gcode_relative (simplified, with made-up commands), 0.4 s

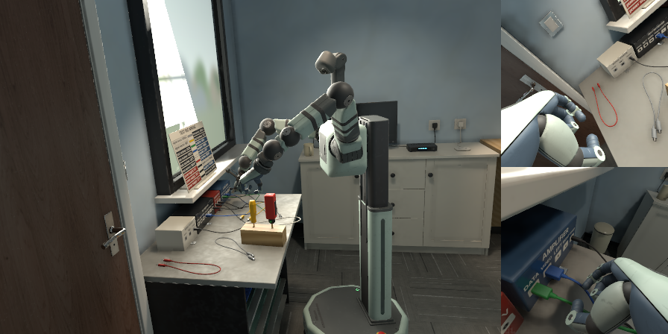R 579 -364 72, 56 -7 -82, -35 -92 -16, 9, tips 14 24 91, 15 55 92, 6 36 62, -8 34 55. L 477 382 306, -3 -17 -99, -99 16 0, 13, tips 14 -21 91, 14 -58 92, 6 -37 62, -8 -34 56. Base. Camera 470 1653 739, 0 -97 -25, -100 2 -8

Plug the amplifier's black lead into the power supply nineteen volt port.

T1 G91 G1 X-46.3 Y12.0 Z29.7 A0.0 B0.0 C0.0 S8.9
T2 G91 G1 X0.0 Y0.0 Z0.0 A0.0 B0.0 C0.0 S14.1
